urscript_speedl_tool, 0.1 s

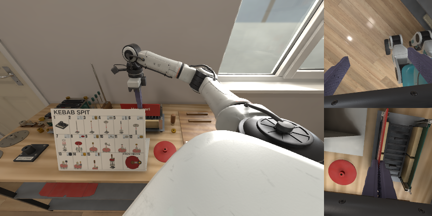R -120 349 476, 0 100 0, 1 0 100, 3. L -312 197 -197, 0 100 0, 61 0 79, 128. Base. Head -52 38. Camera 561, 0 61 79, 100 0 0

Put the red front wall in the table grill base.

speedl(in_tool([-0.002, 0.000, 0.061, 0.00, 0.10, -0.01]), a=5) # right
rq_move(255) # right
speedl(in_tool([0.000, 0.000, 0.000, 0.00, 0.00, 0.00]), a=5) # left
rq_move(0) # left
set_base([0.000, 0.000, 0.00])
set_head([0.00, 0.00])
